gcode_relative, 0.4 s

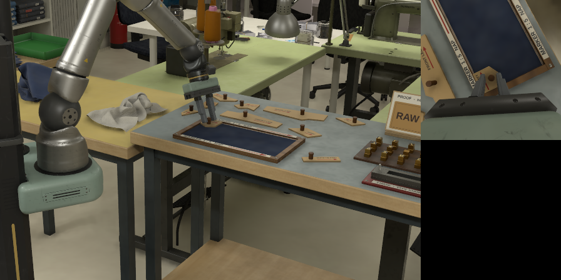R 517 12 31, 9 -38 -92, -98 -17 -3, 24. Base. Camera -419 -1799 768, 43 82 -37, 89 -45 2

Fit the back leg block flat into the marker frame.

G91 G1 X0.2 Y0.0 Z11.3
